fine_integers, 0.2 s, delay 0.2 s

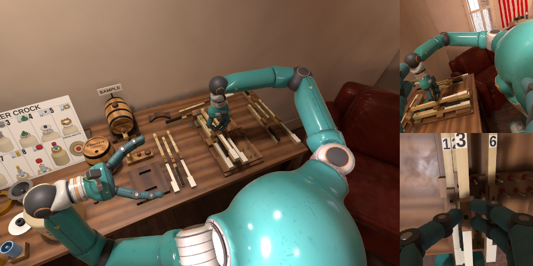R 499 -95 131, -1 -5 -100, -9 -99 5, 8, tips 0 -13 145, 12 12 146, -12 12 146. L 279 272 393, -8 -99 -7, -93 10 -35, 126, tips 0 75 145, 12 -74 147, -12 -74 147. Base. Camera -67 315 893, 57 -32 -75, -49 -87 0
49864,-9533,13130,30860,-1369,-152,786,0,-1311,14476,1152,1183,14627,-1152,1188,14605,27913,27237,39281,9898,-15539,13747,12610,0,7514,14544,1152,-7409,14653,-1151,-7408,14653,0,0,0

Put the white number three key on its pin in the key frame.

50140,-10106,12396,30851,-1486,-156,0,0,-114,13974,1152,194,14250,-1152,215,14243,27895,27283,39281,9895,-15541,13746,12610,0,7516,14543,1151,-7410,14652,-1152,-7410,14652,-2,2,0
